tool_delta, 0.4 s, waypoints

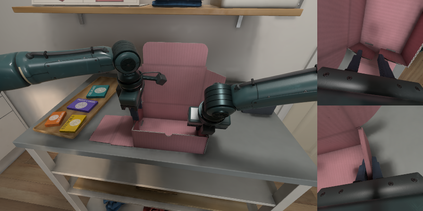R 147 364 375, 7 87 49, 99 0 -13, 11. L -73 317 405, 2 97 24, -13 24 -96, 41. Base. Head 8 36. Camera 1217, 0 59 81, 100 0 0

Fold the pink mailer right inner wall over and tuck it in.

R488500525499499500496 L499505516495500500502 B500500500 E503502
